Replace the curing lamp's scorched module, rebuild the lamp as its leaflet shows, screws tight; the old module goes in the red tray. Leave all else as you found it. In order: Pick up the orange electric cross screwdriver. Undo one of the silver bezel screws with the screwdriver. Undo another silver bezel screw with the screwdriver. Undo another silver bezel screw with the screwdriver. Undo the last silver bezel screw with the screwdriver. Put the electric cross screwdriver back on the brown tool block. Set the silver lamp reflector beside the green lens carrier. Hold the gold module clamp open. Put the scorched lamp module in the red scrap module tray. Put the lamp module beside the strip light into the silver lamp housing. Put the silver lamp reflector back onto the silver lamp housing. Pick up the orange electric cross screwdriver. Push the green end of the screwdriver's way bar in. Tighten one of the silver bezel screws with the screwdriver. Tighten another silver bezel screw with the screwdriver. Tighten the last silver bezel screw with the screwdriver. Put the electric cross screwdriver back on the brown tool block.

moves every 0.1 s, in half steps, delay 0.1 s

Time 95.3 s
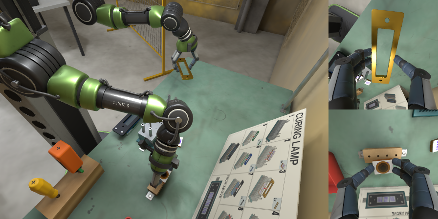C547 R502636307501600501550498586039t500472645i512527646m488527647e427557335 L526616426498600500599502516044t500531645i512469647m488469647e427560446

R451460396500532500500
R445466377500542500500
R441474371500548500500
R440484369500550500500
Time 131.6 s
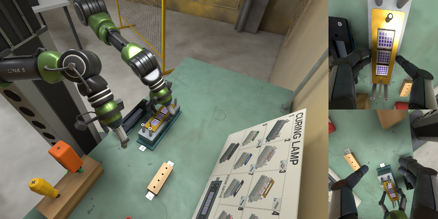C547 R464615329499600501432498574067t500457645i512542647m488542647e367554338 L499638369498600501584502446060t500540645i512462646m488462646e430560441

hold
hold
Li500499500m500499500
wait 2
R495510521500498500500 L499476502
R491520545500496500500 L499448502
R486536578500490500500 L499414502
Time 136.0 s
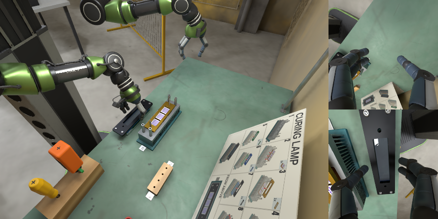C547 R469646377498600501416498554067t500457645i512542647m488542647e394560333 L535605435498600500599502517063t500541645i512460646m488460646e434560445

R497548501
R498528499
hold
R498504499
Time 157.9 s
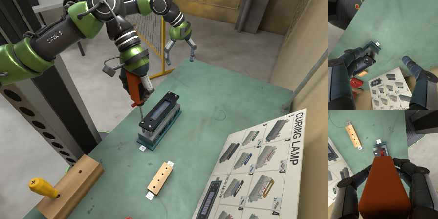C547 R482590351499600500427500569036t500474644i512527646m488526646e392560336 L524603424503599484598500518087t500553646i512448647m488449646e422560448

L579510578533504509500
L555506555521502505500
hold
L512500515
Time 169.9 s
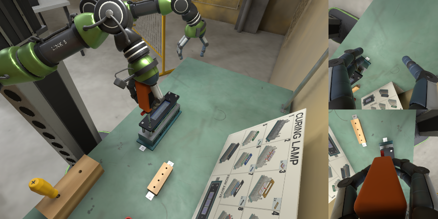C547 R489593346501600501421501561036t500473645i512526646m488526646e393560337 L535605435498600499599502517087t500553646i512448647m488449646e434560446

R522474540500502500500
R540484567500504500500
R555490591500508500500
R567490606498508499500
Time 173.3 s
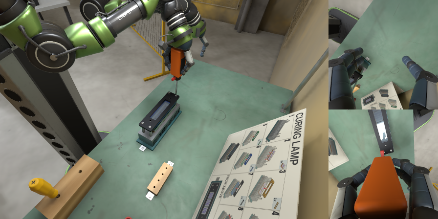C547 R515592387501600500427501569036t500473645i512526646m488526646e429555356 L535605435499600499599502517087t500553646i512448647m488449646e434560446

hold
hold
hold
hold
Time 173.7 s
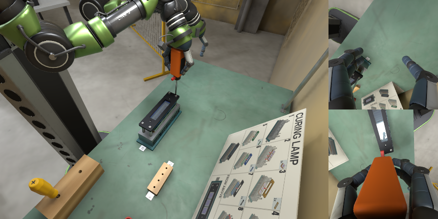C547 R515592387502600500427501569036t500473645i512526646m488526646e429555356 L535605435499600499599502517087t500553646i512448647m488449646e434560446

hold
hold
hold
hold
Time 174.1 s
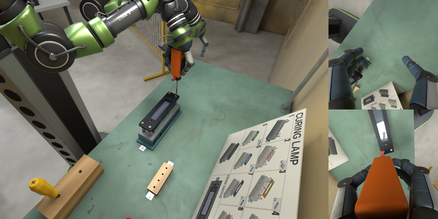C547 R515592387502600500427501569036t500473645i512526646m488526646e429555356 L535605435499600499599502517087t500553646i512448647m488449646e434560446

hold
R495514496
hold
hold
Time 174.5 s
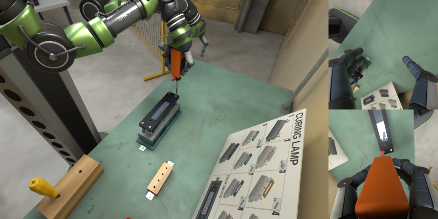C547 R515592387502600500427501569036t500473645i512526646m488526646e429555356 L535605435499600499599502517087t500553646i512448647m488449646e434560446

R495514496
hold
R497514497
hold
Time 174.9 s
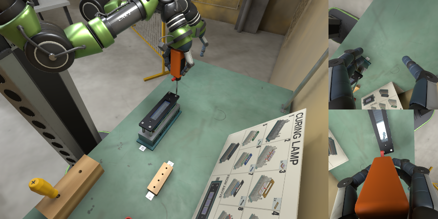C547 R515592387502600500427501569036t500473645i512526646m488526646e429555356 L535605435499600499599502517087t500553646i512448647m488449646e434560446

hold
hold
hold
hold
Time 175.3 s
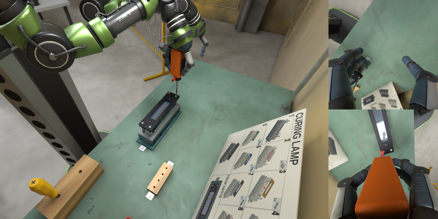C547 R515593387502600500427501569036t500473645i512526646m488526646e429555356 L535605435499600499599502517087t500553646i512448647m488449646e434560446

R494514498
R495514496
hold
hold
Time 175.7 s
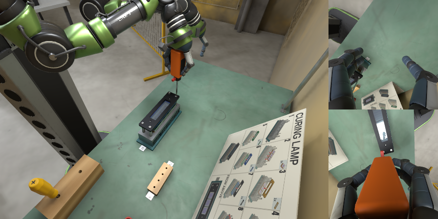C547 R515593387502600500427501569036t500473645i512526646m488526646e429555356 L535605435499600499599502517087t500553646i512448647m488449646e434560446

hold
hold
R494512498
hold
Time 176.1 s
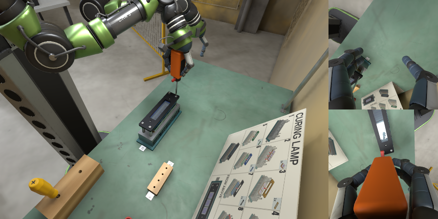C547 R515593387501600500427501569036t500473645i512526646m488526646e429555356 L535605435499600499599502517087t500553646i512448647m488449646e434560446

hold
hold
R497512497
hold
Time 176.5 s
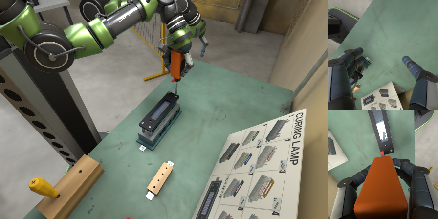C547 R515594387502600500427501568036t500473645i512526646m488527646e429555356 L535605435499600499599502517087t500553646i512448647m488449646e434560446

hold
hold
hold
hold
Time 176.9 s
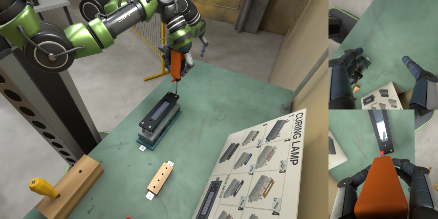C547 R515594387502600500426501568036t500474644i512526646m488527646e429555356 L535605435499600499599502517087t500553646i512448647m488449646e434560446

R496514494
hold
Rt500521493
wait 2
R495506496499494502500
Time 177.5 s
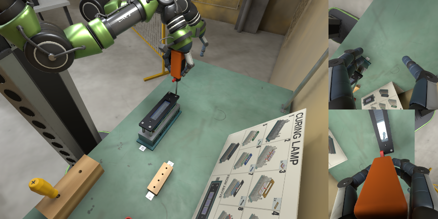C547 R515594387502600500426501567036t500474644i512526646m488527646e429555356 L535605435499600499599502517087t500553646i512448647m488449646e434560446

R495498496499484502500
R495488496500484500500
R492476497
R480472508498502499500
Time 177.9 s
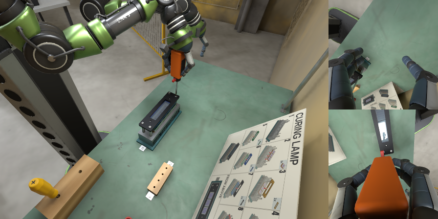C547 R515593387501600500421501562036t500473645i512526646m488527646e428555355 L535605435498600499599502517087t500553646i512448647m488449646e434560446

R470470519498512499500
R461478527497516501500
R461486527499518502500
R469492521
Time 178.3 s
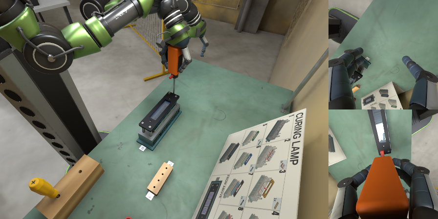C547 R511590389501600499424501565036t500473645i512526646m488527646e427555356 L535605435499600499599502517087t500553646i512448647m488449646e434560446

R481500512500508500500
R490502505
hold
hold
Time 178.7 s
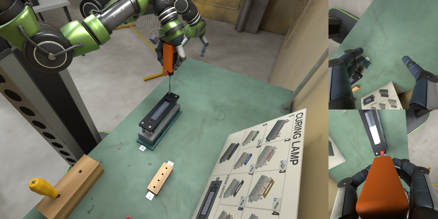C547 R508590392501600499427501569036t500473645i512526646m488527646e426555357 L535605435498600499599502517087t500553646i512448647m488449646e434560446

R496498499
hold
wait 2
R497500501
R497502503
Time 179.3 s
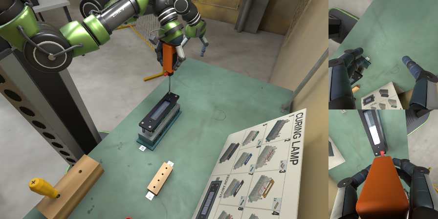C547 R508590392501600499428501569036t500473645i512526646m488527646e426555357 L535605435498600499599502517087t500553646i512448647m488449646e434560446

R497506503i500480493
R495510502
R496516501
R496520499
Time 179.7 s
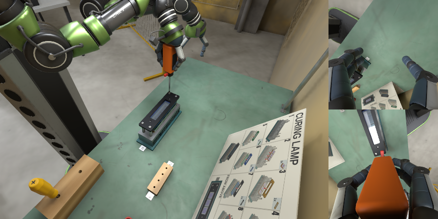C547 R508592393501600499428501569036t500473645i512526646m488527646e426555357 L535605435498600499599502517087t500553646i512448647m488449646e434560446

hold
hold
hold
hold
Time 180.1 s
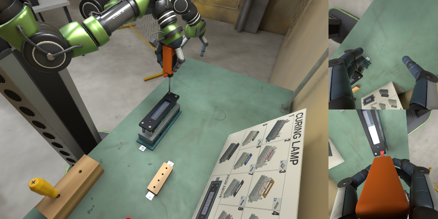C547 R508592393501600499428502569036t500473645i512526646m488526646e426555357 L535605435499600499599502517087t500553646i512448647m488449646e434560446

R497512497
hold
hold
R494512498
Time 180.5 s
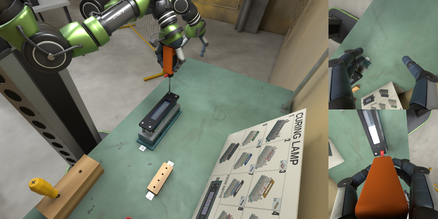C547 R508592393501600499427502569036t500473645i512526646m488526646e426555357 L535605435499600499599502517087t500553646i512448647m488449646e434560446

R494514498
hold
hold
hold
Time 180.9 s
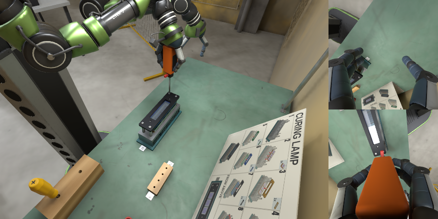C547 R508593393501600499427502569036t500473645i512526646m488526646e426555357 L535605435499600499599502517087t500553646i512448647m488449646e434560446

hold
hold
R495514496
hold
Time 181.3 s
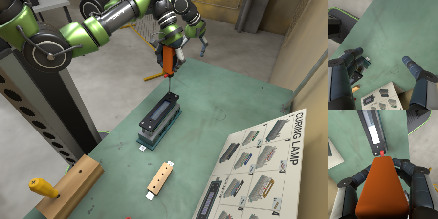C547 R508593393501600499427502569036t500473645i512526646m488526646e426555357 L535605435499600499599502517087t500553646i512448647m488449646e434560446

hold
hold
hold
hold
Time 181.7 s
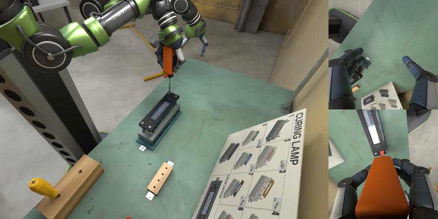C547 R508593393501600499427502569036t500473645i512526646m488526646e426555357 L535605435499600499599502517087t500553646i512448647m488449646e434560446

hold
R495514496
hold
hold
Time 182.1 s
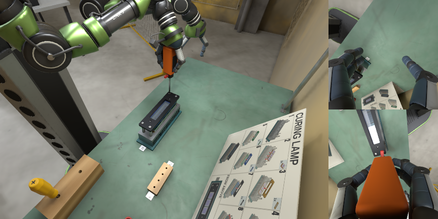C547 R508593393501600499427502569036t500473645i512526646m488526646e426555357 L535605435499600499599502517087t500553646i512448647m488449646e434560446

hold
hold
hold
R494512498
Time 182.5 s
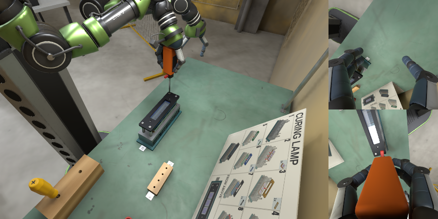C547 R508593393501600499427502569036t500473645i512526646m488526646e426555357 L535605435499600499599502517087t500553646i512448647m488449646e434560446

hold
hold
R495512496
hold
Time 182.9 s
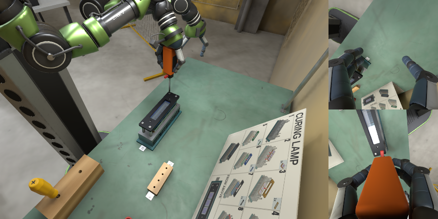C547 R508594393501600499427502569036t500473645i512526646m488526646e426555357 L535605435499600499599502517087t500553646i512448647m488449646e434560446

R495514496
Ri500482495
hold
hold
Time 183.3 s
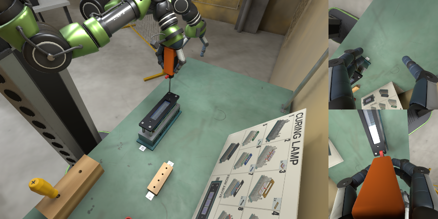C547 R509594393501600499426501568036t500472645i512525645m488526646e426555356 L535605435498600499599502517087t500553646i512448647m488449646e434560446

hold
hold
R492508497499492502500
R492500497499482502500
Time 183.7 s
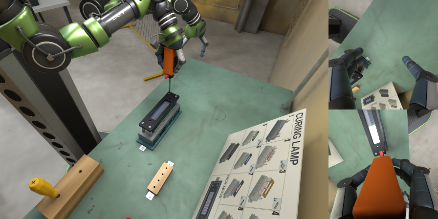C547 R509594393501600499426502567036t500472645i512525645m488526646e426556356 L535605435499600499599502517087t500553646i512448647m488449646e434560446

R492488497
R491476495500490500500
R481468481
R465460460
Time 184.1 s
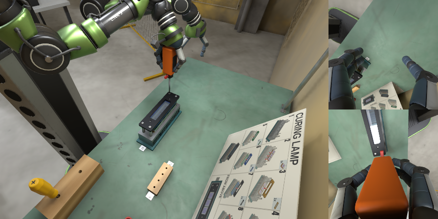C547 R508592392500600499421501561036t500473645i512526646m488526646e425556356 L535605435498600499599502517087t500553646i512448647m488449646e434560446

R441462433
R423462412
R411464397
R403470390
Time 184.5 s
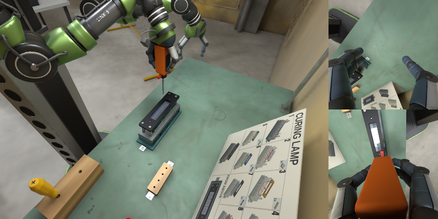C547 R498586380501600499421501561036t500473645i512526646m488526646e415559348 L535605435498600499599502517087t500553646i512448647m488449646e434560446

R400478387499500502500
R398488386
R397498388
R397508388
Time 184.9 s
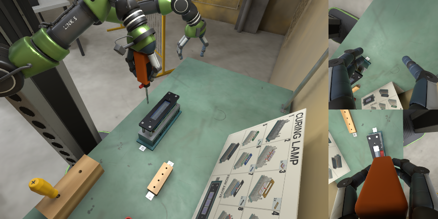C547 R483584363501600499421501561036t500473645i512526646m488526646e397560337 L535605435498600499599502517087t500553646i512448647m488449646e434560446

R397516388
R399520389500502500500
R398524390500508500500
R402524394500516500500
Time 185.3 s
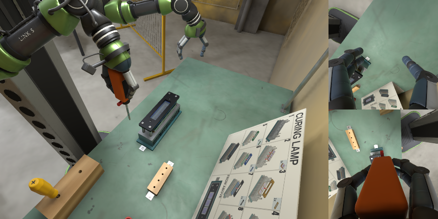C547 R468587345500600500421501562036t500473645i512526646m488526646e375556330 L535605435498600499599502517087t500553646i512448647m488449646e434560446

R411522408498536499500
R424518421498554499500
R438514436498568499500
R447512446500574500500
